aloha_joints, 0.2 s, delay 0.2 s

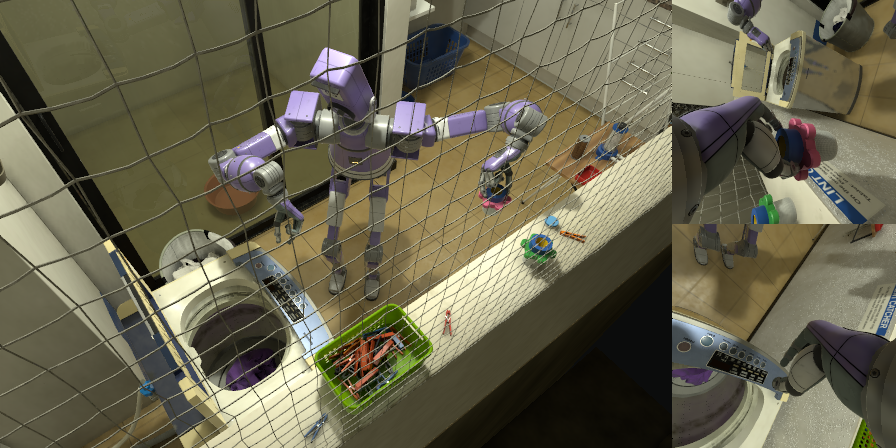R joints 106 48 -54 112 88 -90 -75, 517 -152 1082, 68 -12 -73, -39 77 -50, 11, tips 15 28 124, 15 65 126, 6 43 74, -10 40 66. L joints 102 111 -38 101 129 -86 -80, 332 474 1218, 51 23 -83, -32 94 7, 32, tips 15 -15 124, 16 -79 126, 6 -45 63, -10 -43 56. Torso joints 411. Base. Camera 1359 199 2300, -60 -13 -79, -18 98 -2
[1.782, 1.945, -0.658, 1.761, 2.260, -1.502, -1.395, 0.33, 0.015, -0.015, 0.124, 0.016, -0.079, 0.126, 0.006, -0.045, 0.063, -0.010, -0.043, 0.056, 1.855, 0.846, -0.943, 1.961, 1.532, -1.575, -1.303, 0.11, 0.015, 0.028, 0.124, 0.015, 0.065, 0.126, 0.006, 0.043, 0.074, -0.010, 0.040, 0.066, 0.411, 0.000, 0.000, 0.000]

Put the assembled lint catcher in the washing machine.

[1.938, 2.041, -0.907, 2.037, 2.466, -1.398, -1.564, 0.17, 0.017, -0.040, 0.119, 0.018, -0.055, 0.121, 0.006, -0.044, 0.063, -0.010, -0.043, 0.056, 1.855, 0.845, -0.944, 1.961, 1.531, -1.575, -1.303, 0.12, 0.015, 0.028, 0.125, 0.015, 0.066, 0.125, 0.006, 0.043, 0.075, -0.010, 0.040, 0.066, 0.411, 0.000, 0.000, 0.000]
